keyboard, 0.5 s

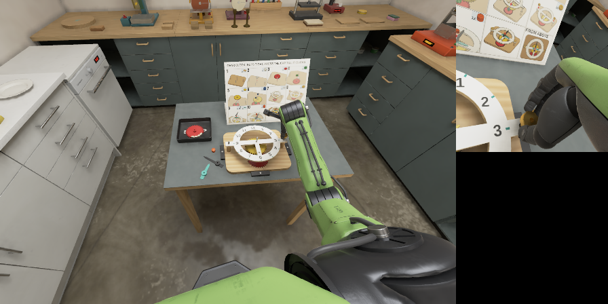R 246 560 535, 0 100 0, 54 0 84, 20, tips 15 28 124, 21 63 125, 4 63 126, -12 57 121. Base. Camera 669, 0 79 61, 100 0 0

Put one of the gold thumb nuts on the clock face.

> d4 f8 w2 x15
